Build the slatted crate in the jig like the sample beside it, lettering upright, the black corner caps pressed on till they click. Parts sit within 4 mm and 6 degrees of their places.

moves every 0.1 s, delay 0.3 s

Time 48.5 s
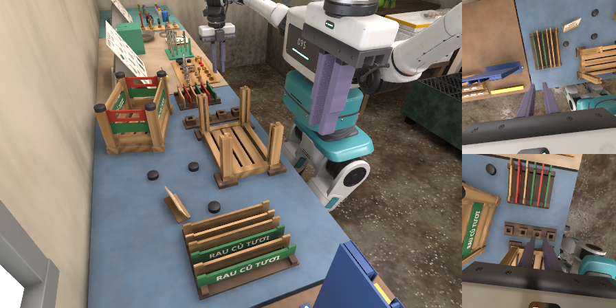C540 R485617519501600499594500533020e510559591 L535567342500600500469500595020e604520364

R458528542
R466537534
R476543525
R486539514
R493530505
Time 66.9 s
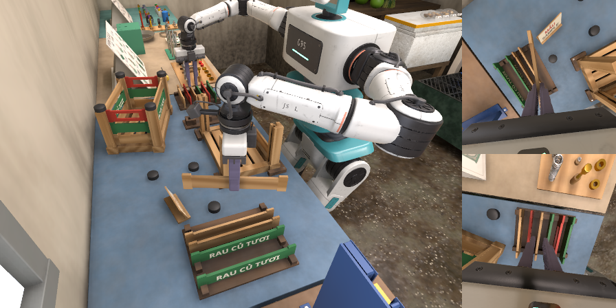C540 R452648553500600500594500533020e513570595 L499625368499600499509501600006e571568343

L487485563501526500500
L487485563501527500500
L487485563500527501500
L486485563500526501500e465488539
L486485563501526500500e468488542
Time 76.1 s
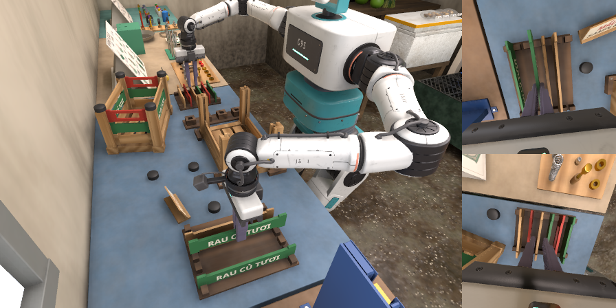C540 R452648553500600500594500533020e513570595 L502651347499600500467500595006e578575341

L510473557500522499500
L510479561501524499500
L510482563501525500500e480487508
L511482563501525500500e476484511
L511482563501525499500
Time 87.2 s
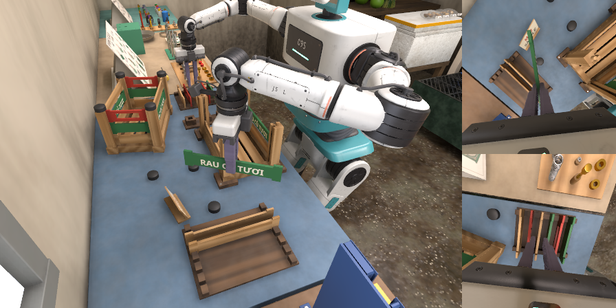C540 R452648553500600500594500533020e513570595 L497621380500600500531500595006e566564346

L486487561501524500500
L487487561501524500500
L487487561501524500500
L487487560501524501500e470490542
L488490555500522501500e475491541
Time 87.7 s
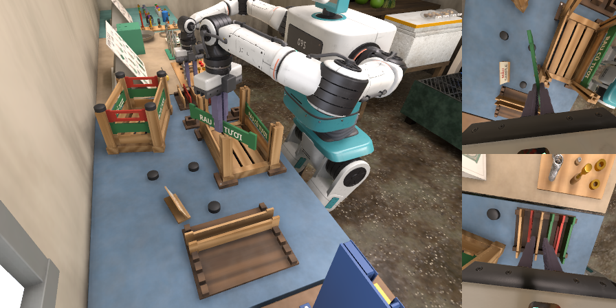C540 R452648553500600500594500533020e513570595 L489613414501600500571500571006e545558360

L489497546500518501500e480496536
L492511532501512501500
L496523518501507500500
L499521507
L500513501
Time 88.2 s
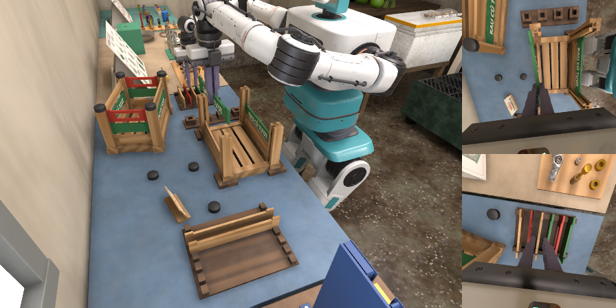C540 R452648553500600500594500533020e513570595 L483609441500600499592500540006e529554383

L500506499500500501500
L500503499
L500502500
hold
hold
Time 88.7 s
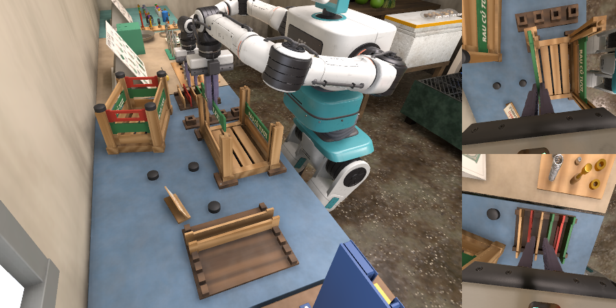C540 R452648553500600500594500533020e513570595 L482617446500600500594500533006e526558385

hold
L500504500
L499509499500501500500
L499514499
L500518499
L500529500
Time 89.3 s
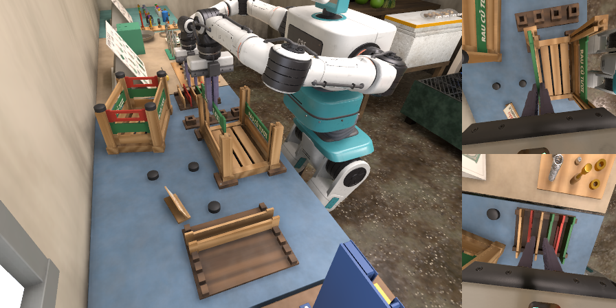C540 R452648553500600500594500533020e513570595 L482618446500600500594500533006e526559385

L500539500e497517499
L500541500e498516499
L500537500
L500527500
L500516500
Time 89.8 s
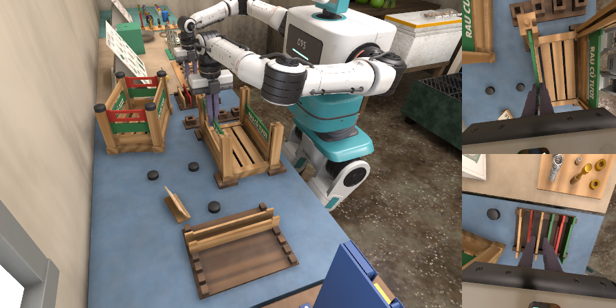C540 R452648553500600500594500533020e513570595 L482632446500600500594500533006e525566384

L500507500
hold
hold
L500500500
hold
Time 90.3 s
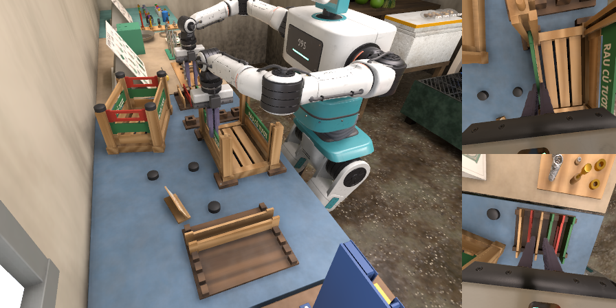C540 R452648553500600500594500533020e513570595 L482644446499600500594501533006e525572384

hold
hold
L500500500500500500514
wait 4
L500495500
L501488500
L500472499500499500500
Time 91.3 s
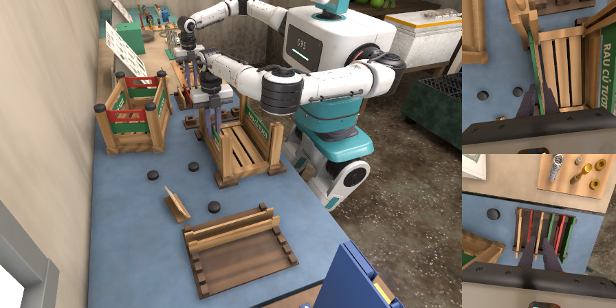C540 R452648553500600500594500533020e513570595 L482644446500600500594500533020e525572384

L499456498
L498452490500495499500
L496456481500490499500e508476493
L493470468500483500500
L491485456500478500500
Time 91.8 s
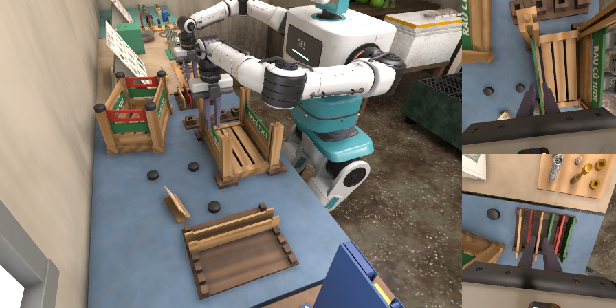C540 R452648553500600500594500533020e513570595 L482633445499600500594500534020e525566383

L494497448500474500500
L499503444500471500500
L506506443500470500500e526502467
L510508443500469500500e529501468
L514509443499469499500
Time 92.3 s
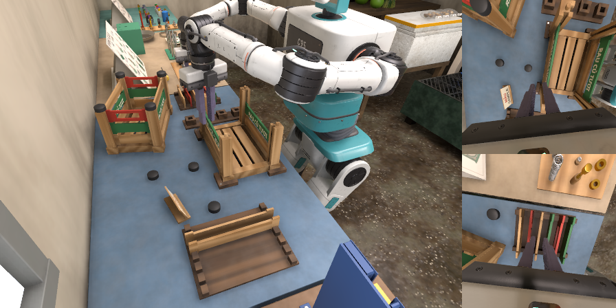C540 R452648553500600500594500533020e513570595 L479619426500600500577500564020e533560373

L517511443499470499500
L519512444500470500500
L520513444500470500500
L520517445499471499500e536507479
L520522448499472499500e533508483
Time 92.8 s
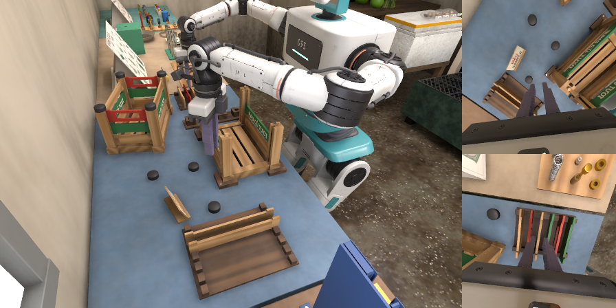C540 R452648553500600500594500533020e513570595 L485623394500600500528500596020e549563355

L516531458500477500500e527511487
L511539470500484500500e517514492
L506536483499491500500
L502527493499496500500
L500517498
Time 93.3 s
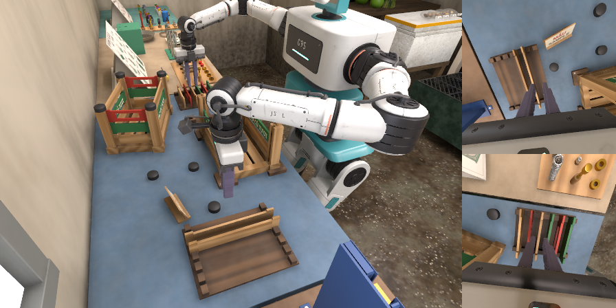C540 R452648553500600500594500533020e513570595 L495635366500600501475499597020e568568344

L500509500
L500503500
hold
hold
L500508500
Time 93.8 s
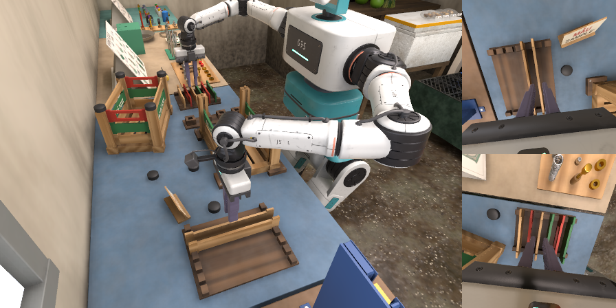C540 R452648553500600500594500533020e513570595 L497648361500600500467500594020e570573343

L500517500
L500526500
L500530501
L500526500
L499517500
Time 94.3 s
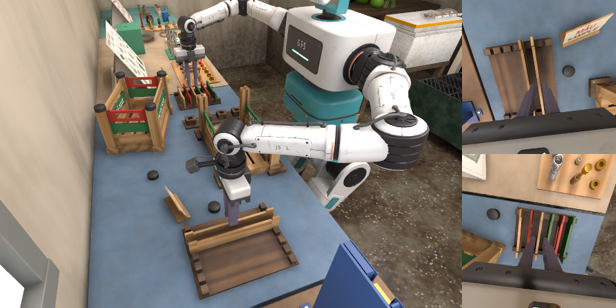C540 R452648553500600500594500533020e513570595 L497653361500600500467500594020e570575343

L500508500
hold
hold
L500499500500500500480
hold
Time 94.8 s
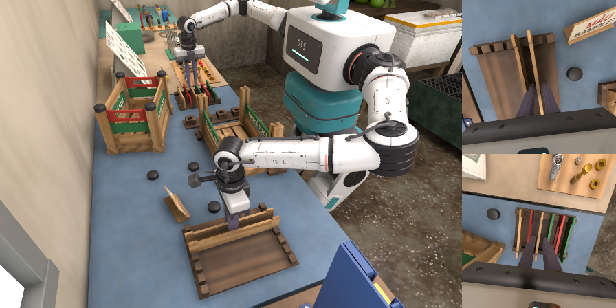C540 R452648553500600500594500533020e513570595 L497663361500600500467500594020e568579344

hold
hold
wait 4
L500492500
L500481500
Re500499500 L500464501e503484499
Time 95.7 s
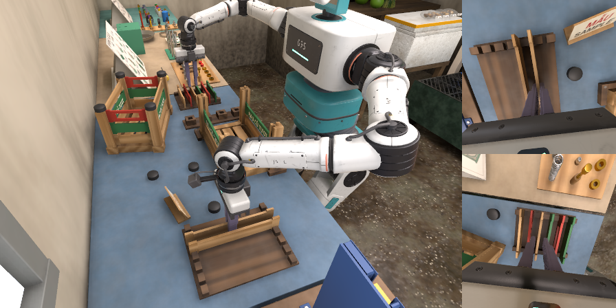C540 R452648553500600500594500533020e513570595 L497663361500600500467500594006e568579344

L501450504500502500500
L503443513500506499500
L506443524501511499500
L509450537500517499500
L512459547500521499500e493480505
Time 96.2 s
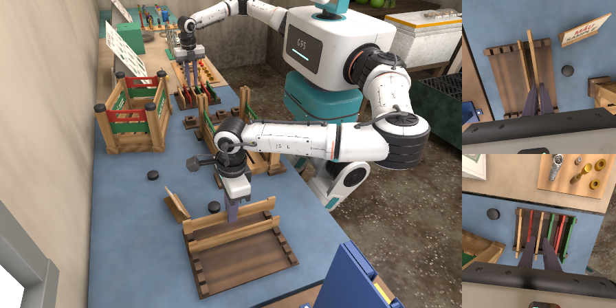C540 R452648553500600500594500533020e513570595 L497651361499600500467500595006e570573343

L514468554500525500500
L515475558501527500500
L515478560501527499500
L515478560501527499500
L515479561501528499500
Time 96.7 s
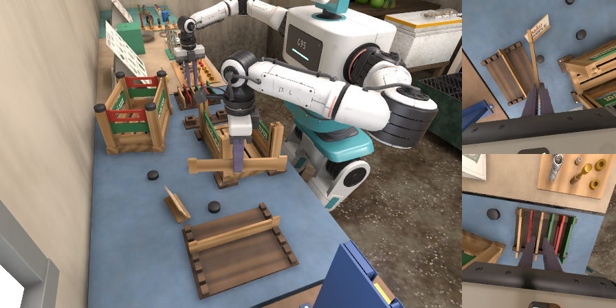C540 R452648553500600500594500533020e513570595 L503623383499600499502501600006e568563345

L515481562501528499500e470481524
L515484562501528500500
L515486562501528500500
L516490563501528500500
L516493563501527500500
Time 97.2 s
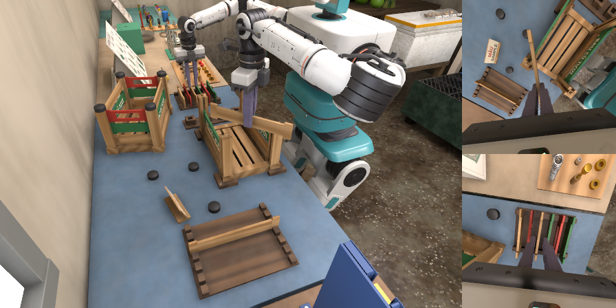C540 R452648553500600500594500533020e513570595 L510612413500600500548500588006e553555355

L514499558501525499500e471490543
L512505550501522499500
L508518534501515500500
L505528519501508500500
L502525508501503500500
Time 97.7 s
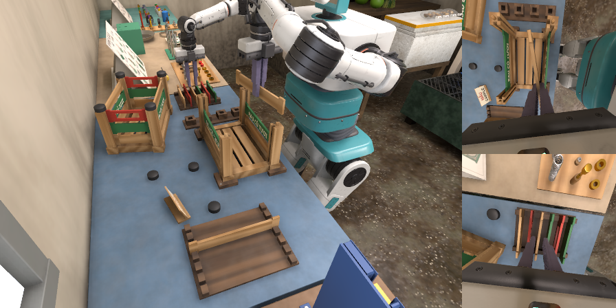C540 R452648553500600500594500533020e513570595 L520606450500600499588500548006e535547377

L500515502
L500507500
L500503500
hold
L500501500
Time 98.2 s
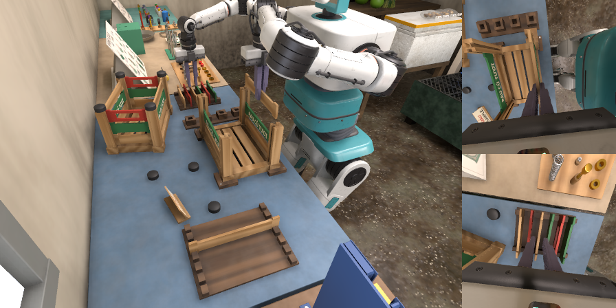C540 R452648553500600500594500533020e513570595 L522617460500600500594500533006e528552385

hold
hold
hold
L500504499
L500509498
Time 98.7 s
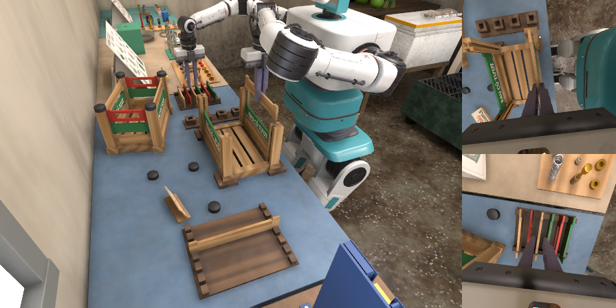C540 R452648553500600500594500533020e513570595 L522618460500600500594500533006e528552385

L500512498
L500515499
L500521500
L500526501500501501500
L500522500
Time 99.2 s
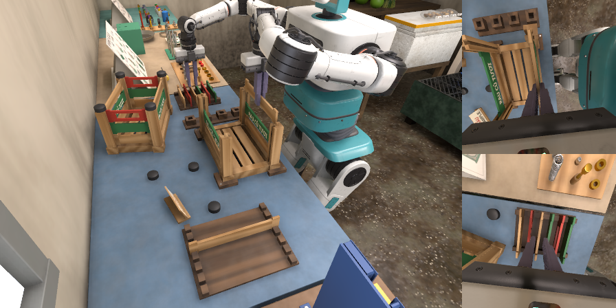C540 R452648553500600500594500533020e513570595 L522622460500600500594500533006e528554385

L500515500500500500500
L500507500
hold
hold
L500500500500500500514
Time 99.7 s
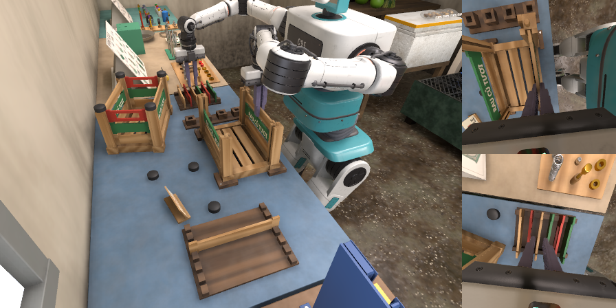C540 R452648553500600500594500533020e513570595 L522633460500600500594500533006e526560385

hold
hold
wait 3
L500496500
L500488500
L499474499e505485498
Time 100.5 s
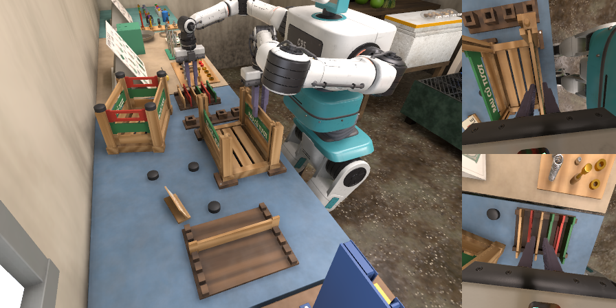C540 R452648553500600500594500533020e513570595 L522633460500600500594500533020e526560385

L499458498500499500500e509476497
L498451491500496500500e513475492
L496454480500492500500e517479483
L493466466500486500500
L490483452500480499500
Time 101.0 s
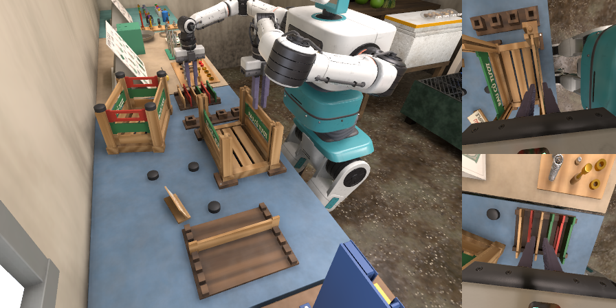C540 R452648553500600500594500533020e513570595 L522621459500600500594500534020e528554384

L488496443500477499500
L488504439499475500500
L488509438499474500500
L487512439499474500500e536512467
L487515439499474500500
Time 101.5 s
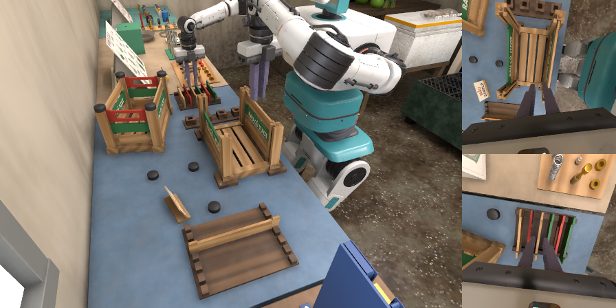C540 R452648553500600500594500533020e513570595 L518606438500600501580499560020e541550367

L487517440499474500500
L487519440499475500500
L487520440499475500500
L487521440499474500500
L487521441499474500500e520510491
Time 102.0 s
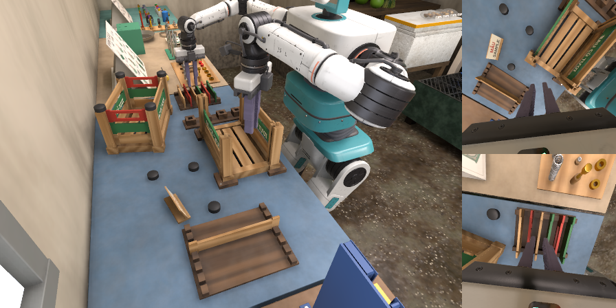C540 R452648553500600500594500533020e513570595 L511613405500600501541499591020e561558349

L487522442499475501500e515508494
L487526444499476501500e512510495
L488533451499479500500
L491542463499484500500
L494542478499490501500
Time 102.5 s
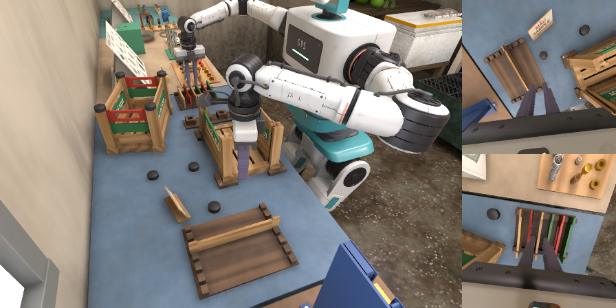C540 R452648553500600500594500533020e513570595 L505624375501600501498499600020e573566343

L496533490
L498521497499499501500
L499512500
L499505500
hold
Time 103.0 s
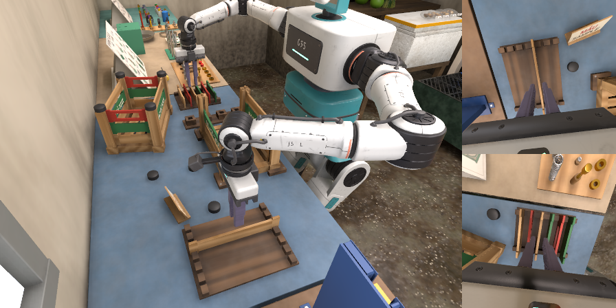C540 R452648553500600500594500533020e513570595 L501644354501600501468500595020e574573342

hold
hold
L500508501
L500517501
L500526501
L499530500e496507501
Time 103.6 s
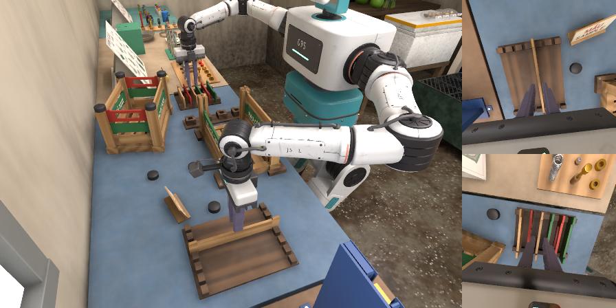C540 R452648553500600500594500533020e513570595 L500648354500600500467500595020e574574342

L500526500e497505501
L500517500
L500508500
hold
hold
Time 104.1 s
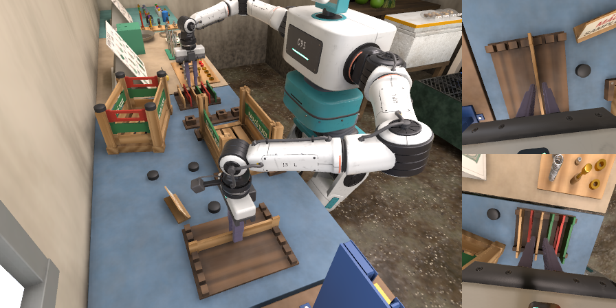C540 R452648553500600500594500533020e513570595 L500660354500600500468500595020e572578342

L500500500500499500480
hold
hold
hold
hold
hold
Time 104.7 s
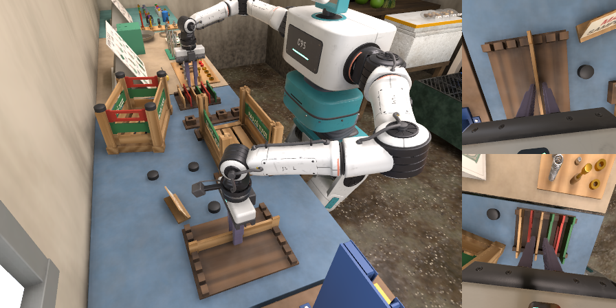C540 R452648553500600500594500533020e513570595 L500663354500600500467500594020e572579343

hold
hold
L500491500
L500480500
L500463501500501500500
L499449504500503500500
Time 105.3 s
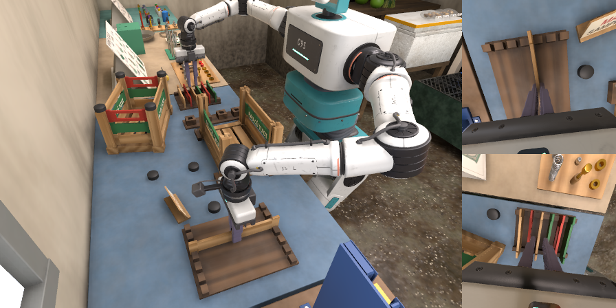C540 R452648553500600500594500533020e513570595 L500663354500600500467500594006e572579342

L497443514500507500500e497479502
L495444526500512499500
L493451539500519499500
L491461550501525499500
L489471557501528500500
